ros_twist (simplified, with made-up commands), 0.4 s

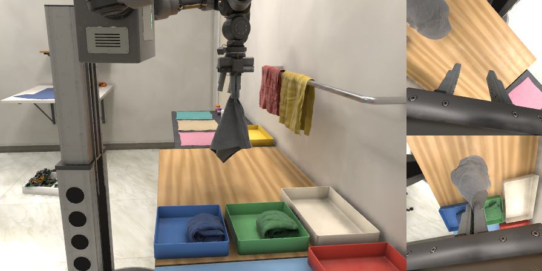R 420 -49 356, 2 -6 -100, 99 11 1, 3. L 405 179 341, -21 -17 -96, -60 80 -1, 50. Base. Camera 300 -1165 537, 1 96 -28, 100 -1 1

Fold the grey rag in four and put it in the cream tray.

right_twist: {linear: {x: 0.003, y: -0.006, z: 0.014}, angular: {x: -0.27, y: -0.04, z: 0.00}}
right_gripper: {position: 0.000}
left_twist: {linear: {x: -0.004, y: 0.029, z: -0.027}, angular: {x: -0.33, y: 0.14, z: 0.60}}
left_gripper: {position: 0.050}
cmd_vel: {linear: {x: 0.000, y: 0.000}, angular: {z: 0.000}}
